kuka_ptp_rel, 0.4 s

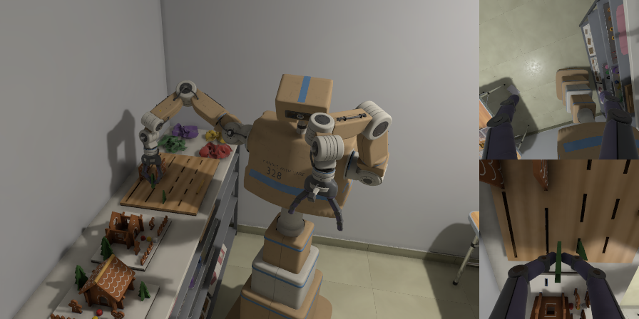R joints 28 118 -58 101 -53 22 -19, 169 -635 110, 7 4 -100, -30 95 2, 2, tips 0 -10 145, 0 8 145. L joints 154 -2 -145 72 -71 76 -127, 398 186 401, 0 0 -100, 0 -100 0, 126, tips 0 75 146, 0 -74 147. Torso joints 539. Base. Camera 1249 364 1094, -76 -39 -51, -47 88 3

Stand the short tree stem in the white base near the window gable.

R: PTP_REL {A1 -16.81, A2 -14.47, A3 33.06, A4 -11.43, A5 -16.47, A6 -5.47, A7 -0.01}
R: GRIP(0.0)
L: PTP_REL {A1 0.03, A2 0.25, A3 0.39, A4 0.29, A5 -0.16, A6 -0.34, A7 0.15}
